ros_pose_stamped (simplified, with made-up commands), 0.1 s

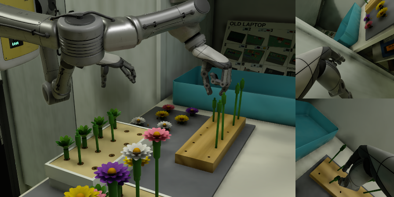R 780 -37 138, 0 0 -100, 98 -17 0, 9, tips 16 33 134, 17 69 136, 7 47 80, -11 44 71. L 396 207 72, 11 37 -92, -95 -24 -21, 104, tips 9 10 133, 25 -112 135, 6 -113 135, -11 -113 131. Base. Camera 769 -1013 459, -19 92 -34, 98 20 -1
right_pose: {position: {x: 0.7798, y: -0.0369, z: 0.1379}, orientation: {x: 0.766, y: 0.643, z: 0.000, w: 0.001}}
right_gripper: {position: 0.0087}
right_thumb: {thumb_x: 0.0156, thumb_y: 0.0330, thumb_z: 0.1343}
right_index: {index_x: 0.0165, index_y: 0.0687, index_z: 0.1356}
right_middle: {middle_x: 0.0072, middle_y: 0.0470, middle_z: 0.0800}
right_ring: {ring_x: -0.0105, ring_y: 0.0435, ring_z: 0.0713}
left_pose: {position: {x: 0.3960, y: 0.2074, z: 0.0716}, orientation: {x: -0.784, y: 0.589, z: 0.068, w: 0.184}}
left_gripper: {position: 0.1037}
left_thumb: {thumb_x: 0.0088, thumb_y: 0.0099, thumb_z: 0.1331}
left_index: {index_x: 0.0249, index_y: -0.1124, index_z: 0.1349}
left_middle: {middle_x: 0.0065, middle_y: -0.1126, middle_z: 0.1353}
left_ring: {ring_x: -0.0113, ring_y: -0.1133, ring_z: 0.1313}
base: {forward: 0.0000, left: 0.0000, turn_left: 0.000}

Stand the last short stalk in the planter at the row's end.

right_pose: {position: {x: 0.7795, y: -0.0367, z: 0.1318}, orientation: {x: 0.766, y: 0.643, z: 0.000, w: 0.001}}
right_gripper: {position: 0.0083}
right_thumb: {thumb_x: 0.0154, thumb_y: 0.0324, thumb_z: 0.1344}
right_index: {index_x: 0.0164, index_y: 0.0685, index_z: 0.1356}
right_middle: {middle_x: 0.0071, middle_y: 0.0471, middle_z: 0.0800}
right_ring: {ring_x: -0.0105, ring_y: 0.0435, ring_z: 0.0710}
left_pose: {position: {x: 0.3960, y: 0.2076, z: 0.0716}, orientation: {x: -0.784, y: 0.589, z: 0.069, w: 0.184}}
base: {forward: -0.0001, left: 0.0000, turn_left: 0.000}
